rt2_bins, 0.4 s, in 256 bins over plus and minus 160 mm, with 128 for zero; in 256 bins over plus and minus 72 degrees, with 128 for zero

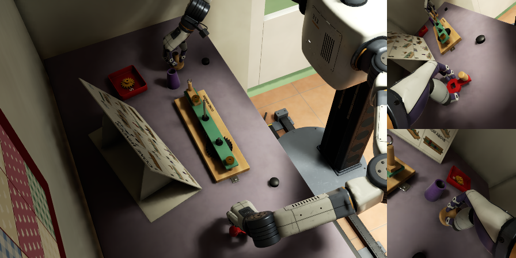R 507 -349 43, 0 0 -100, 100 0 0, 13, tips 15 32 124, 24 56 125, 5 64 125, -10 41 57, -21 40 52. L 570 364 34, 0 0 -100, 0 100 0, 37, tips 15 -20 124, 24 -71 125, 6 -72 125, -10 -40 58, -21 -39 53. Base. Camera 866 853 1252, -19 -57 -80, -92 39 -6

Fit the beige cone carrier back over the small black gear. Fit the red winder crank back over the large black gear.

0 128 128 130 128 128 128 255 128 128 128 128 128 128 128 128 128 128 130 126 127 130 127 128 128 130 128 128 128 197 129 127 127 128 129 128 128 129 128 127 127 127 128 127 127 128 128 128
